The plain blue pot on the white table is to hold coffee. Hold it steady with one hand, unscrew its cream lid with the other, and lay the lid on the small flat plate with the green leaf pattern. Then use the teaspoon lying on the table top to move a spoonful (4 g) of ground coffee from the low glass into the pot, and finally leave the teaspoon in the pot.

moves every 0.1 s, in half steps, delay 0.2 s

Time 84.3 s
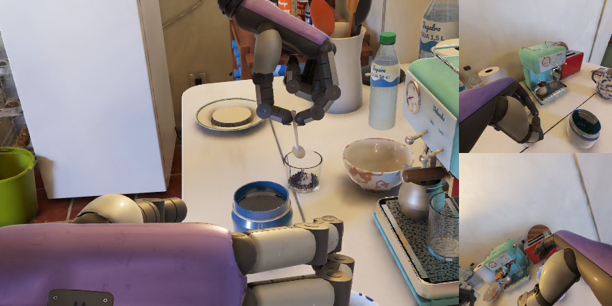C530 R499578353538543582591500458132t526503718i541661719m511661719r483571616l463569604e411578194 L522613472493589455401500515000t527433695i532405697m511421610r483424598l461426589e379547560

L496514501494502503500
L497530503487502504500
L497542506486500505500e523542481
L497538506487500504500e523536481
L496530501491500502500e525534480
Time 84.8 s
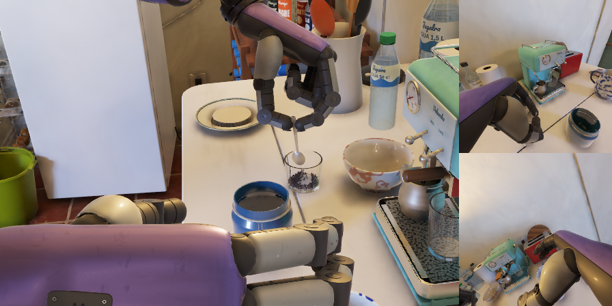C530 R499578353538543582591500458132t526503718i541661719m511661719r483571616l463569604e411578194 L522617472491586451401499516000t527433695i532405697m511421610r483424598l461426589e380550560

L496528498e523526481
L499526499e523518481
L497522500503498497500
L493510498509498495500
L490504495516500494500
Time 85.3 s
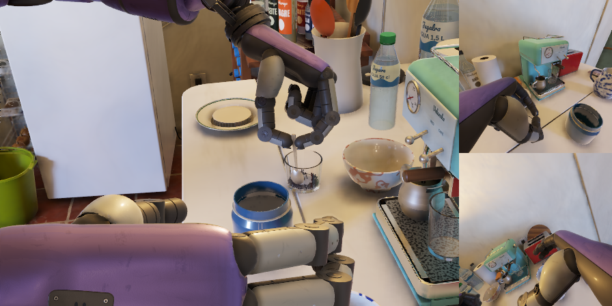C530 R499578353538543582591500458132t526503718i541661719m511661719r483571616l463569604e411578194 L522625472489584446401498517000t527433695i532405697m511421610r483424598l461426589e380555559

L489502494520500492500t501492496i501507497
L489504494521500494500
L490506495521500494500
L495502494520500492500
L495504491520502492500
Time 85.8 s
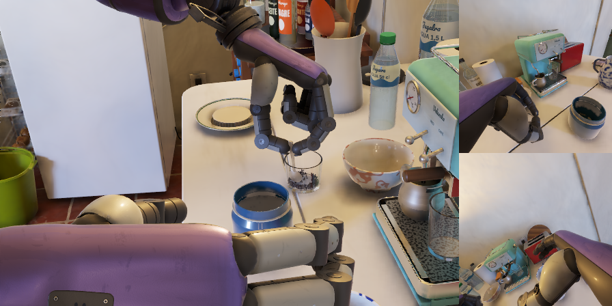C530 R499578353538543582591500458132t526503718i541661719m511661719r483571616l463569604e411578194 L520628472495591459401501516000t527432694i532405698m511421610r483424598l461426589e378551560

L493510490520502492500
L495510491520502492500
L495508494521500494500e535490476
L495508494521500494500e535490476
L496508496521502494500e535496476
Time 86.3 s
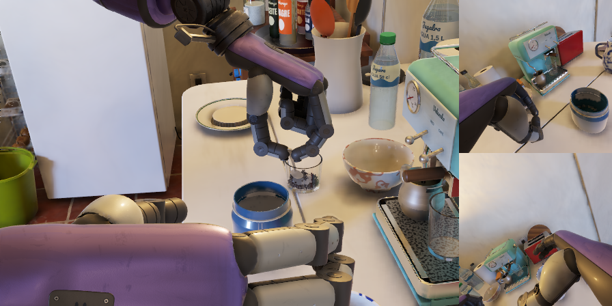C530 R499578353538543582591500458132t526503718i541661719m511661719r483571616l463569604e411578194 L520630471502597477402506516000t527432694i532405698m511421610r483424598l461426589e380547560

L497512497519502494500e531502477
L497510497519502494500t502493498
L496502493520500492500
L489502488521500494500
L491500484523502492500
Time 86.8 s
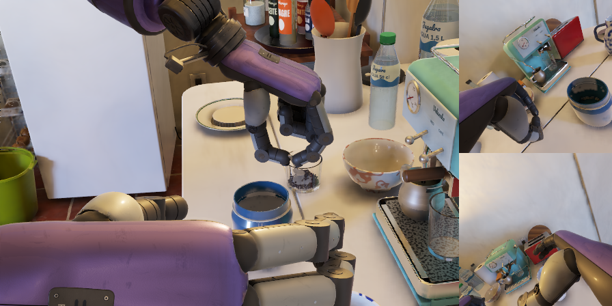C530 R499578353538543582591500458132t526503718i541661719m511661719r483571616l463569604e410578194 L521633472509600496402509518000t527433694i532405698m511421610r483424598l461426589e383544557

L491500484523502492500
L491500484521500494500
L492502486521500494500
L492504486523502495500
L493506487523502495500e545498461
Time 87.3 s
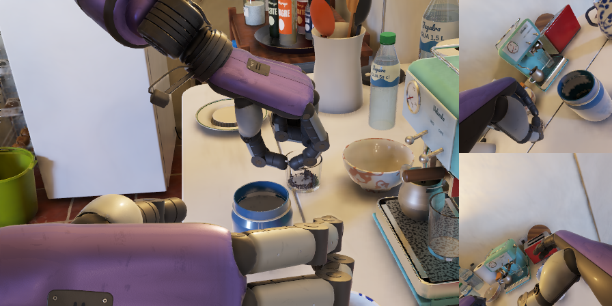C530 R499578353538543582591500458132t526503718i541661719m511661719r483571616l463569604e410578194 L519633470517597515403514519000t527433694i532405698m511421610r483424598l461426589e387544554

L493506487521502494500
L492506488523500492500
L492510488526500493500
L492512488529500493500
L496510490529500493500
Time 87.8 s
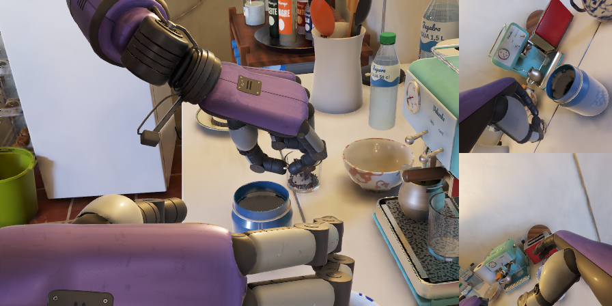C530 R499578353538543582591500458132t526503718i541661719m511661719r483571616l463569604e410578194 L519634468524591534404517523000t527433695i532405698m511421610r483424598l461426589e394544548

L495508491529500493500e549508450
L493502493526500493500e543504455
L495496494524500494500e539506456
L497486494520500495500e533498462
L496482496514500498500e527498467
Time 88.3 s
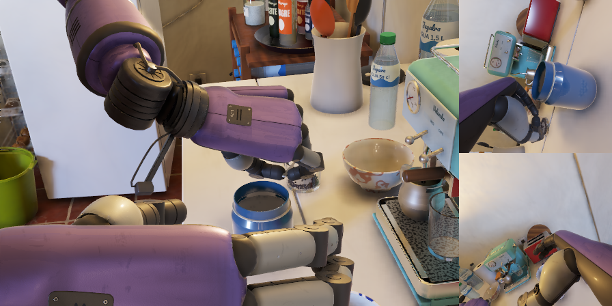C530 R499578353538543582591500458132t526503718i541661719m511661719r483571616l463569604e411579194 L518635467532577555406519527000t527433695i532405698m511421610r483424598l461426589e403545539

L496488498
hold
hold
hold
hold
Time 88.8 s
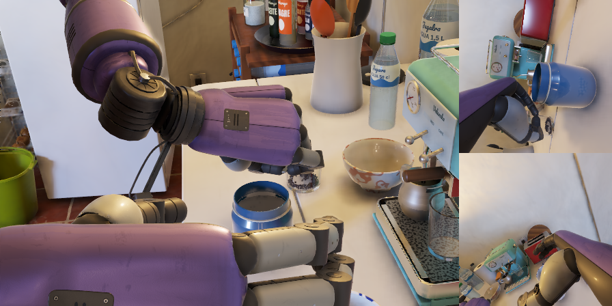C530 R499578353538543582591500458132t526503718i541661719m511661719r483571616l463569604e411578194 L518633467533572561406519529000t527433695i532405698m511421610r483424598l461426589e406543535

hold
hold
hold
L497486497506502497500
L499474496512502495500
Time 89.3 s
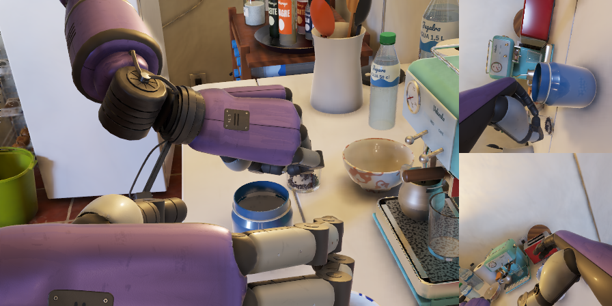C530 R499578353538543582591500458132t526503718i541661719m511661719r483571616l463569604e411578194 L518633467533572561406519529000t527433695i532405698m511421610r483424598l461426589e406543535

L498466491513504493500
L496464490516504494500
L491464484512504495500e519488474
L487468474509504498500
L480468461504504499500
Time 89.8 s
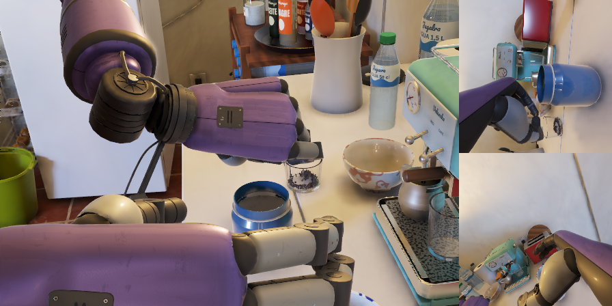C530 R499578353538543582591500458132t526503718i541661719m511661719r483571616l463569604e411578194 L519626466538564566408520533000t527433695i532405698m511421610r483424598l461426589e408541533

L474470451503506500500
L467468441501506501500e522492468
L462468429501508501500t501494498i502508496e526490463
L458472419500508500500e530496456
L457482418499508501500e532500452
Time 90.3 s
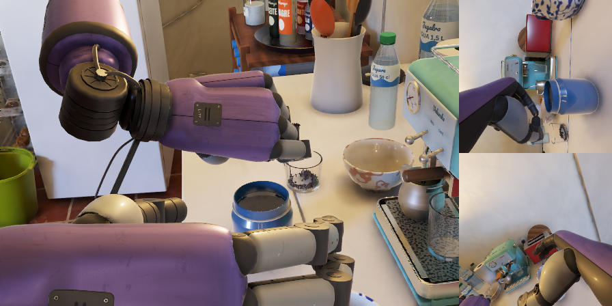C530 R499578353538543582591500458132t526503718i541661719m511661719r483571616l463569604e411578194 L513617453544561566411521540000t527433695i532405698m511421610r483424598l461426589e411537529

L457494418500508503500e533506448
L458498419501508501500e533510448
L458504419500510500500e530516447
L458516425500508503500e529522449
L468516439500506500500e524520459
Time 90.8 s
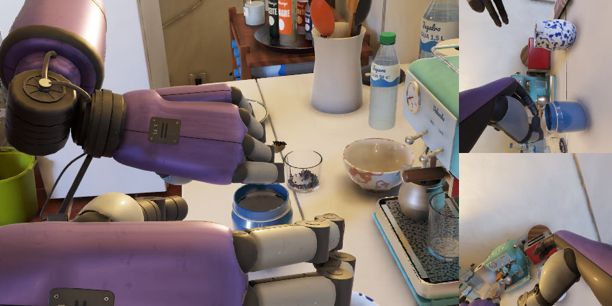C530 R499578353538542582591500458132t526503718i541661719m511661719r483571616l463569604e411578194 L503613433549562562414521547000t527433695i532405698m511421610r483424598l461426589e418535518

L471524451500506503500e518524467
L481522468e512522478
L489516483499502501500
L493514493499502501500
hold
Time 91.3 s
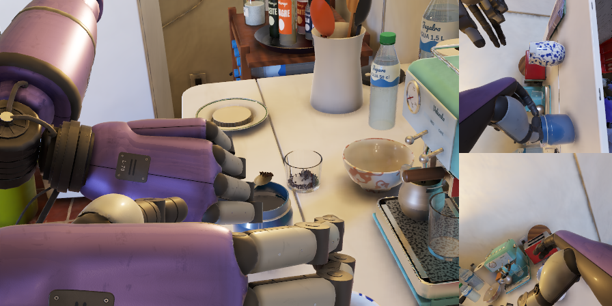C530 R499578353538543582591500458132t526503718i541661719m511661719r483571616l463569604e411578194 L495619418552562559417520552000t527433695i532405698m511421610r483424598l461426589e423539507

hold
hold
hold
hold
hold
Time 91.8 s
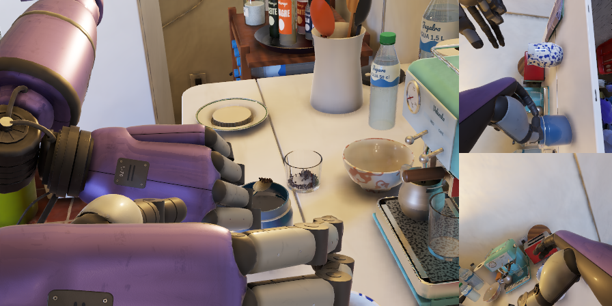C530 R499578353538543582591500458132t526503718i541661719m511661719r483571616l463569604e411578194 L495620417552562558417520552000t527433695i532405698m511421610r483424598l461426589e423540507

hold
L499492501493500504500
L500488503485500511500
L501482507477500516500
L502478509471500519500
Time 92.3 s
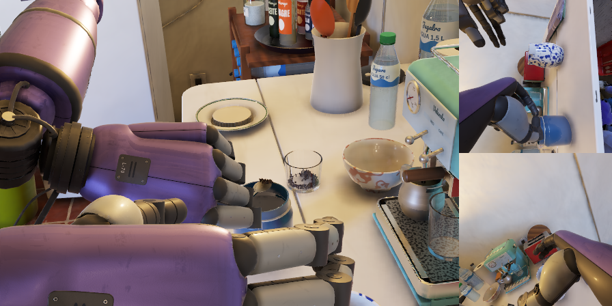C530 R499578353538543582591500458132t526503718i541661719m511661719r483571616l463569604e411578194 L495620417551565556417520552000t527433695i532405698m511421610r483424598l461426589e423540508

L504474510467500520500e459500573
L504476513465500518500e456502570
L505476514465500518500
L506476516465500518500
L508480517465500518500
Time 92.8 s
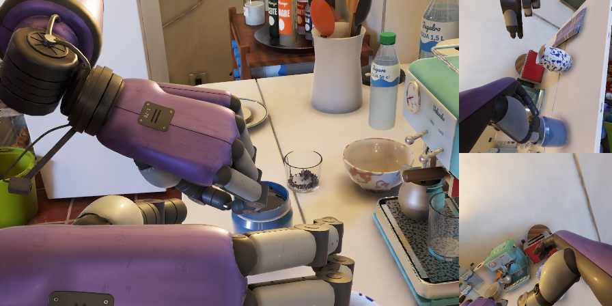C530 R499578353538543582591500458132t526503718i541661719m511661719r483571616l463569604e411578194 L495616418536586537413517546000t527433695i532405698m511421610r483424598l461426589e414538524

L511482520465500518500
L512480522465500518500
L513478523465500518500
L513480523464498517500e463520540
L512484525464498517500e466520534
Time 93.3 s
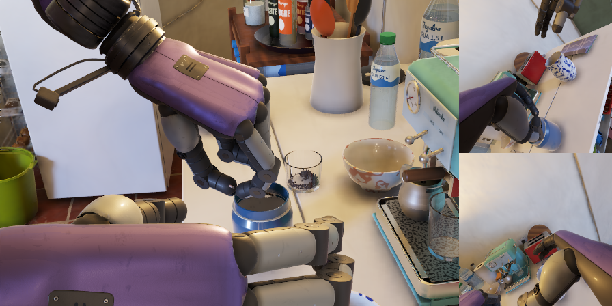C530 R499578353538543582591500458132t526503718i541661719m511661719r483571616l463569604e410578194 L497612421518598509410513542000t527433695i532405698m511421610r483424598l461426589e402540540

L514490527465498518500
L517490530465498518500
L517494530465498518500
L517494530467498517500
L517496530468498519500
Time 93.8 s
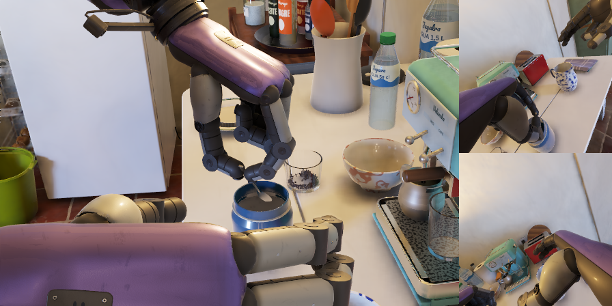C530 R499578353538543582591500458132t526503718i541661719m511661719r483571616l463569604e411578194 L500610426499598479408507539000t527433695i532405698m511421610r483424598l461426589e392543550

L517496530468496519500
L516496526471496516500
L511494520477498510500
L501476507488498505500
L496454498e516490488
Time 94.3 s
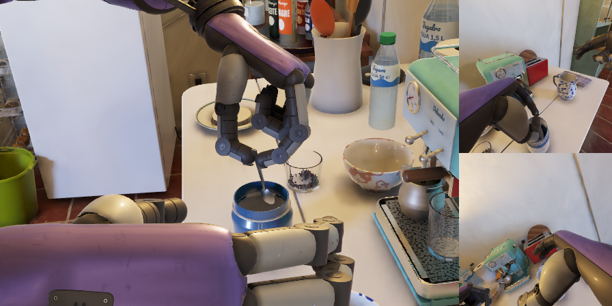C530 R499578353538543582591500458132t526503718i541661719m511661719r483571616l463569604e411578194 L504608432483587453407502537000t527433695i532405698m511421610r483424598l461426589e387552554

L493436493e522472485
L494432497506498497500
L501446510506498497500
L509464524503496497500
L519488547501494499500
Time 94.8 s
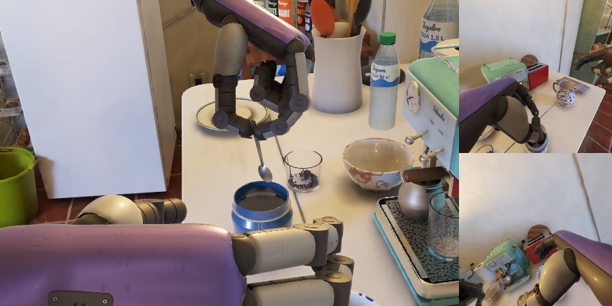C530 R499578353538543582591500458132t526503718i541661719m511661719r483571616l463569604e411579194 L504595432484585451406502535000t527433695i532405698m511421610r483424598l461426589e386548555

L528506569501492499500
L536516586500488500500e501514499
L539518592500486500500e501512499
L540516596501486499500e503514497
L539520595503486497500e509514495
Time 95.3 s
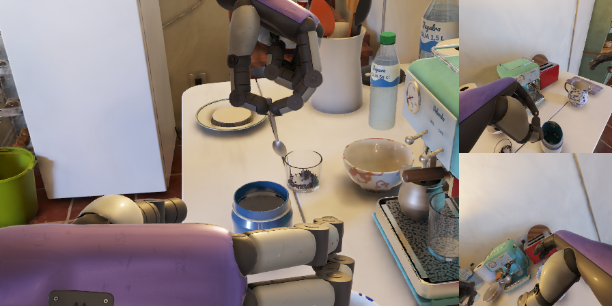C530 R499578353538543582591500458132t526503718i541661719m511661719r483571616l463569604e411578194 L512595448488587451404502528000t527433695i532405698m511421610r483424598l461426589e383547557

L536524584503486497500
L528530569504488499500
L518540543506492497500
L509550522507494496500
L501556504507496496500
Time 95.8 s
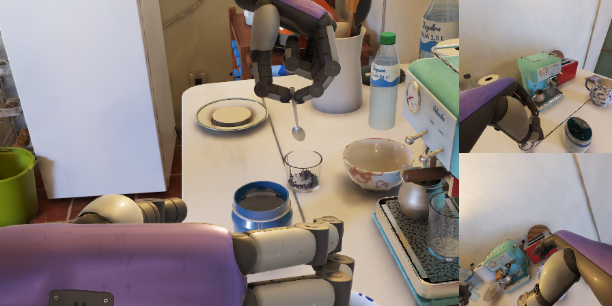C530 R499578353538543582591500458132t526503718i541661719m511661719r483571616l463569604e411579194 L521601469493587451402502518000t527433695i532405698m511421610r483424598l461426589e379549560

L497550497e519518485
L495528494503500497500
L494506497503500497500
hold
hold
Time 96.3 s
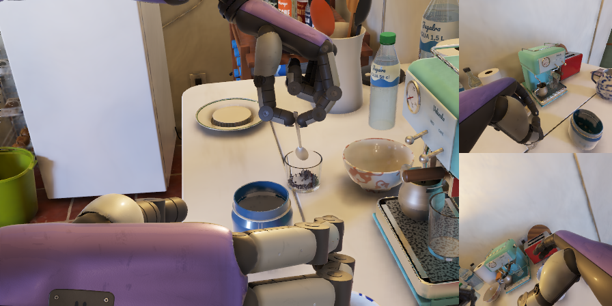C530 R499578353538543582591500458132t526503718i541661719m511661719r483571616l463569604e411578194 L523613472496589454401504516000t527433695i532405698m511421610r483424598l461426589e378553560

L499516499496500504500
L497534500490498509500
L497544500490498509500
L499538501491500505500
L496530498496500501500
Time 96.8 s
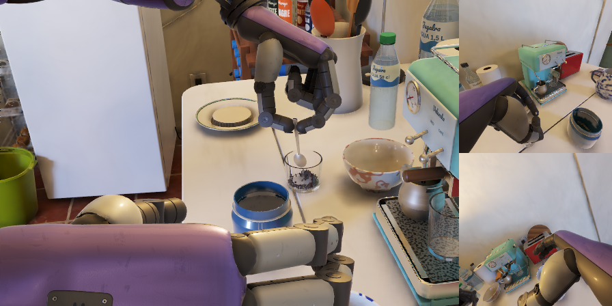C530 R499578353538543582591500458132t526503718i541661719m511661719r483571616l463569604e411578194 L523618472492587451401500516000t527433695i532405698m511421610r483424598l461426589e379554560

L496526498
L496520496506498497500
L496514496510500496500
L495506491514500495500
L495502491519500491500e525484485
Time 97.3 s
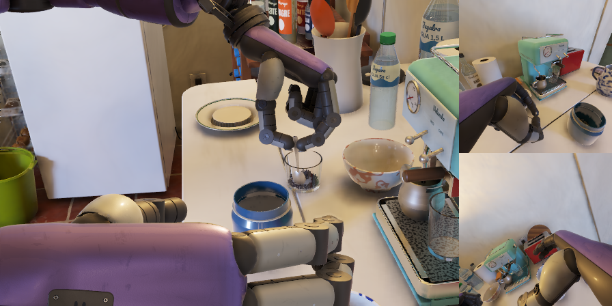C530 R499578353538543582591500458132t526503718i541661719m511661719r483571616l463569604e411578194 L522626472492586450401499516000t527433695i532405698m511421610r483424598l461426589e379559559

L493502490522500491500
L492502491523500492500
L493506490523500492500
L495508491522500491500
L495508491520502492500
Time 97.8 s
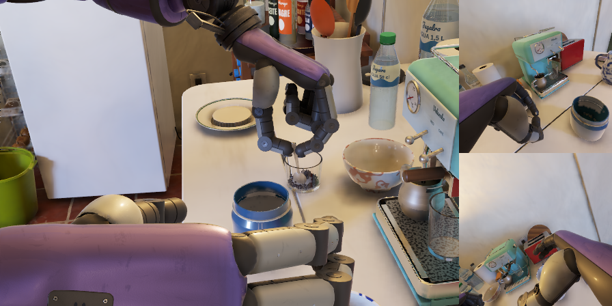C530 R499578353538543582591500458132t526503718i541661719m511661719r483571616l463569604e411578194 L522628471498594467401504515000t527433695i532405698m511421610r483424598l461426589e380554559

L493508493521502494500
L495508491521502494500
L496510493520500492500
L496510496521500494500
L496512498521502494500
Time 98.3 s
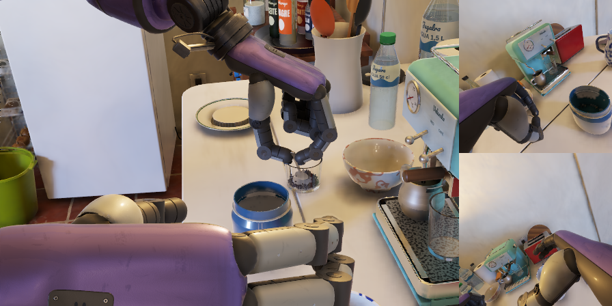C530 R499578353538543582591500458132t526503718i541661719m511661719r483571616l463569604e411578194 L522631470506599486402508517000t527433695i532405698m511421610r483424598l461426589e382551558

L497510500520502492500
L497512500520502492500e534500474
L495506494523502492500
L492500488523500492500
L492498486523500492500
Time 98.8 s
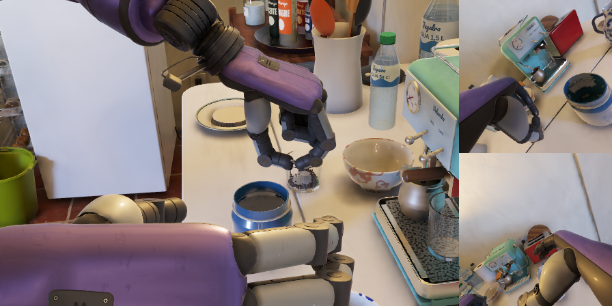C530 R499578353538543582591500458132t526503718i541661719m511661719r483571616l463569604e411579194 L522635471513599505402512519000t527433695i532405698m511421610r483424598l461426589e385550556

L494498484521502494500
L494502484523502495500
L492504486524500494500
L492504486523500492500
L492504488523500492500
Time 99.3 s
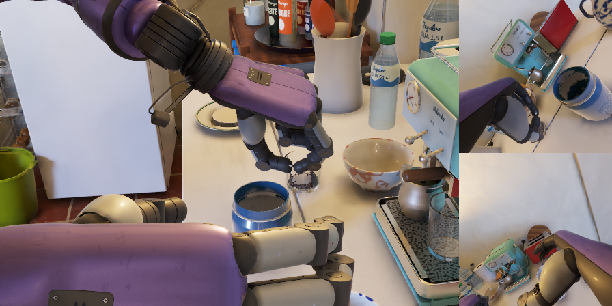C530 R499578353538543582591500458132t526503718i541661719m511661719r483571616l463569604e411579194 L522634469520595523403515521000t527433695i532405698m511421610r483424598l461426589e391550551

L493506490526500493500
L495508488527500494500e544504456
L493508487529500493500e547506451
L493506490530500491500e547510448
L495504491527500491500
